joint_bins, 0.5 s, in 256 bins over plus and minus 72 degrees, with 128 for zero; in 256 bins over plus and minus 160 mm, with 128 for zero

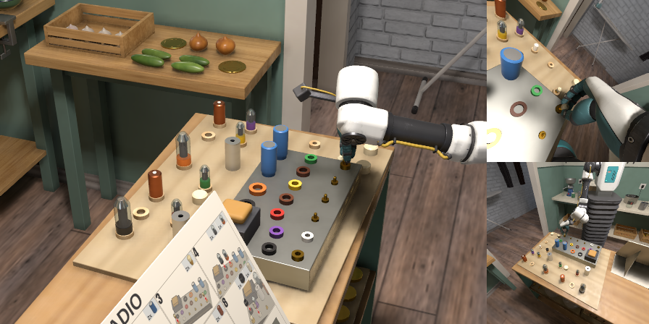R joints 12 6 91 -32 -110 94, 391 -372 97, 0 1 -100, -26 -97 -1, 4, tips 12 36 125, 23 58 125, 5 53 124, -10 42 56, -22 41 51. Torso joints 458. Base. Camera 636 896 882, -2 -84 -53, -100 3 0

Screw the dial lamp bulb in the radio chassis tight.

123 128 134 128 136 115 43 124 111 132 129 140 130 128 136 129 128 127 129 128 127 129 128 128 128 128
